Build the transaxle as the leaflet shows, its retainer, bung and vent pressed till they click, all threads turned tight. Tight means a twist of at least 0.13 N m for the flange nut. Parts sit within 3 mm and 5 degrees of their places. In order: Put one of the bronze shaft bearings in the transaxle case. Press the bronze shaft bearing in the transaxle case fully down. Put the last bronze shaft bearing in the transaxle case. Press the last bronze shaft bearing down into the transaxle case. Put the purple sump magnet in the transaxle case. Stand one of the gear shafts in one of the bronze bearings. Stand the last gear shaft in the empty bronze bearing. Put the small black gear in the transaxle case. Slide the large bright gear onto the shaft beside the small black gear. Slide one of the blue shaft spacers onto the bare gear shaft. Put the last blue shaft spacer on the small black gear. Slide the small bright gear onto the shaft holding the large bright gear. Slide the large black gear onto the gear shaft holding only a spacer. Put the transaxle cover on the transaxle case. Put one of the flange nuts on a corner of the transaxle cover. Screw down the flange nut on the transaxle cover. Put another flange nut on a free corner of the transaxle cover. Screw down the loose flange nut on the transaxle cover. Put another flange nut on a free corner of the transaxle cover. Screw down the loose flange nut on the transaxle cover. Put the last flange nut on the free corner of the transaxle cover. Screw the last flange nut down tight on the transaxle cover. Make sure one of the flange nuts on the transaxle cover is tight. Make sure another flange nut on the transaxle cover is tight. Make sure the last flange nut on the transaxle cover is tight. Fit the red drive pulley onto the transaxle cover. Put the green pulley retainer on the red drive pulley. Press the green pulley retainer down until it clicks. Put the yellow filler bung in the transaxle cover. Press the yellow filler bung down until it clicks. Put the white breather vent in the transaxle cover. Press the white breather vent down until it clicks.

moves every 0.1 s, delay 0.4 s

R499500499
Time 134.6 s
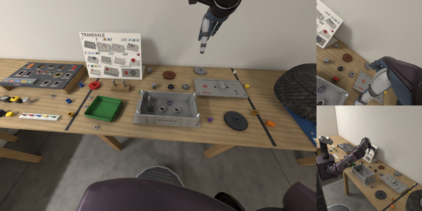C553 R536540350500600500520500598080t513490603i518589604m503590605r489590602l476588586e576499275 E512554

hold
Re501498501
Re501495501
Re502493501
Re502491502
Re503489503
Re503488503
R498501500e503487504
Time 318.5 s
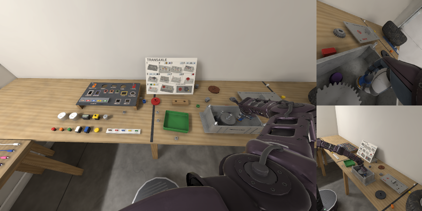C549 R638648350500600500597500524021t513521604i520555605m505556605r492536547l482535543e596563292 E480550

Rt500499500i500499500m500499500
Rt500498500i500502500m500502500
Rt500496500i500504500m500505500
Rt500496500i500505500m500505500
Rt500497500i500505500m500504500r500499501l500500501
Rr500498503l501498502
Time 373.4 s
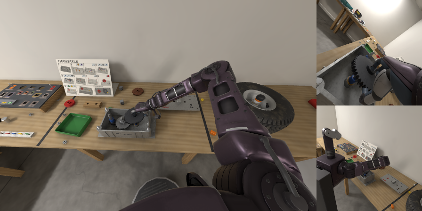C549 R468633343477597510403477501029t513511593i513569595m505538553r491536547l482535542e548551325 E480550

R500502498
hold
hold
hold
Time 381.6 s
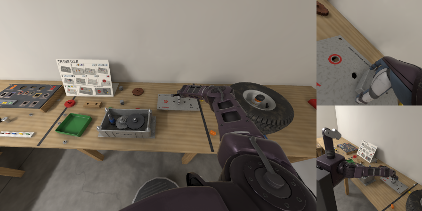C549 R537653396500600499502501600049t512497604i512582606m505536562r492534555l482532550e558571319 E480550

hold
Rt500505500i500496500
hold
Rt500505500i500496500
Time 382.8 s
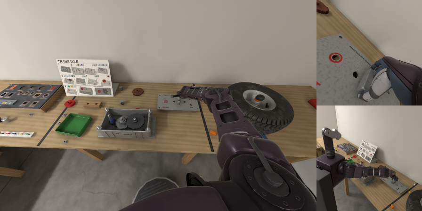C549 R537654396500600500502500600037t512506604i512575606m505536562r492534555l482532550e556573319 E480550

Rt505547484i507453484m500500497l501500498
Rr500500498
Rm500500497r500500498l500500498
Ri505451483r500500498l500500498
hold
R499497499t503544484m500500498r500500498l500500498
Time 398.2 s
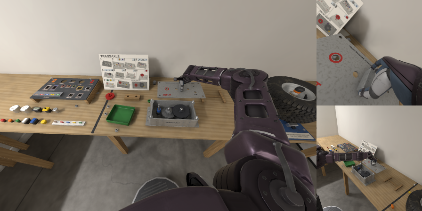C549 R538620396500600500501500600035t512509605i513574605m505538552r492535547l481535543e570553317 E480550

hold
hold
R496493490
R492490482
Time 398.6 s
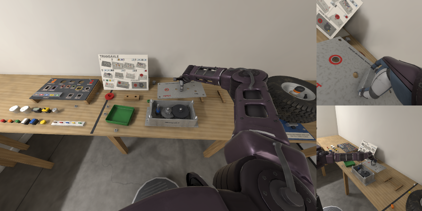C549 R537620396500600500501500600035t513508605i513574605m505538552r492536547l481535543e569553317 E480550

R489488475
R487487470500501501500
R485488464
R484490462500501501500
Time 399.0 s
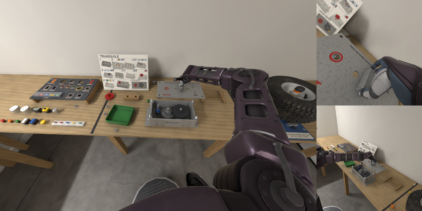C549 R537620395500600500501500600035t513509605i513574605m505538552r492536547l481535543e570552317 E480550

R484493463
R485494467499501501500
R486494470
R488495474
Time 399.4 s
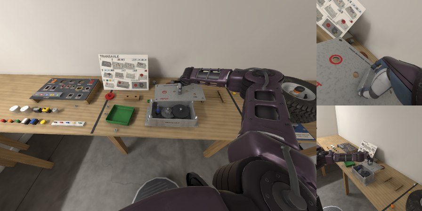C549 R532617384499600501502500600035t513509605i512574605m505538552r492536547l481535543e576550313 E480550

R491496478500500500500e502498499
R493497482e501498499
R494498487e501499499
R496499491e500500500
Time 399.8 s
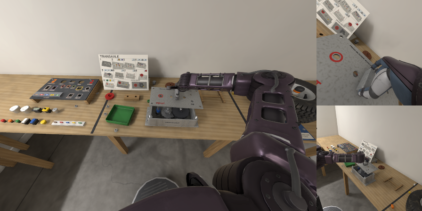C549 R526615370498600500503500600035t513508605i513574605m505538552r492536547l481535543e580550311 E480550

R498499495e499501500
R499499497e500500500
hold
R499496498500501501500
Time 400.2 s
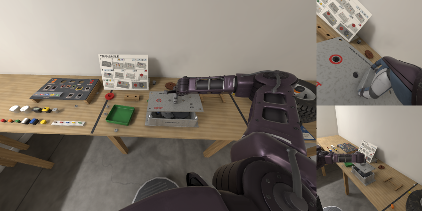C549 R523616363498600500503500600035t513508605i513574605m505538552r492536547l481535543e581550310 E480550

hold
hold
hold
hold
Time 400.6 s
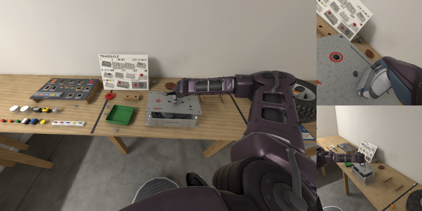C549 R522617362498600500503500600035t513508605i513574605m505538552r492536547l481535543e581550310 E480550

hold
R499501499501499500500
R499506499501498500500
R499508498
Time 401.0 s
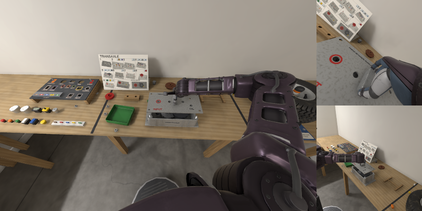C549 R522617362497600499504501600035t513508605i512574605m505538552r492536547l481535543e581550310 E480550

R499507498500499500500
R499506498
R499505498
R499504498
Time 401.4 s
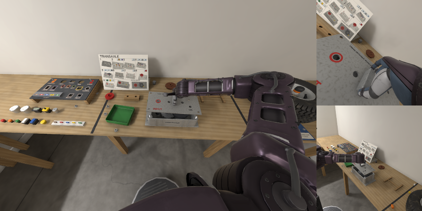C549 R522619362497600500503500600035t513508605i513574605m505538552r492536547l481535543e580551311 E480550

R499504498
R499503498
R499501498
hold
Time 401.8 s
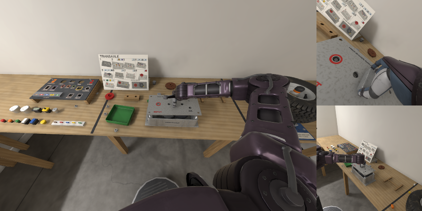C549 R522623362497600500502500600035t513508605i512574605m505538552r492536547l481535543e580553311 E480550

R500497498t503544484i506450481
hold
hold
hold
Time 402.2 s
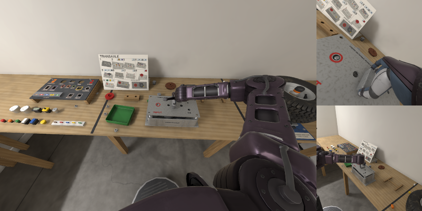C549 R522626362497600500502500600035t513508605i512574605m505538552r492536547l481535543e579554311 E480550

hold
Rt504542485i506448481
hold
hold
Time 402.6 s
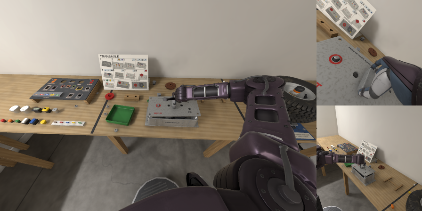C549 R522627362497600500502500600034t512509605i513575605m505538552r492536547l481535543e579554311 E480550

hold
R499496497501501499500
R499497497501502499500
R499498497500502500500
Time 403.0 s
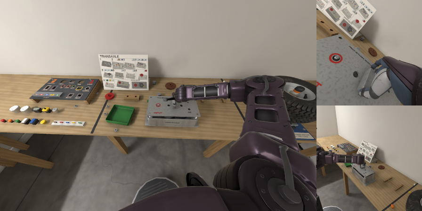C549 R522627362497600500502500600034t512509605i512575604m505538552r492536547l481535543e579554311 E480550

R499501498
R499503498
R499504498
R499504499
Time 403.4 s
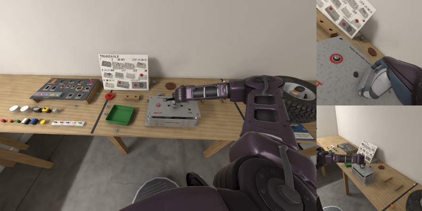C549 R522627362498600500503500600034t512509605i512575604m505538552r492536547l481535543e579555312 E480550

R500505498
R500505498
R499504498
R499504498
